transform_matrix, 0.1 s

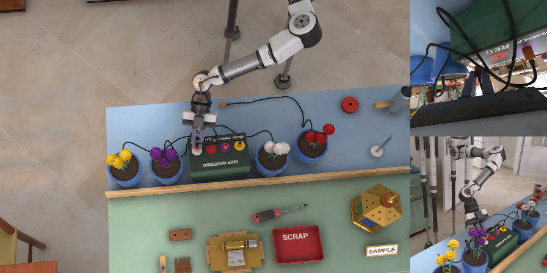R 910 -211 131, 78 2 -63, -2 100 0, 13. Camera 1477 -123 1702, -36 -4 -93, -14 99 1
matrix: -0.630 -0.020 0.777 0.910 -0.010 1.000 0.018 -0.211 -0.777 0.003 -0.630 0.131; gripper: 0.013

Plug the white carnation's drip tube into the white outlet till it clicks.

matrix: -0.631 -0.020 0.776 0.910 -0.009 1.000 0.018 -0.211 -0.776 0.004 -0.631 0.123; gripper: 0.000
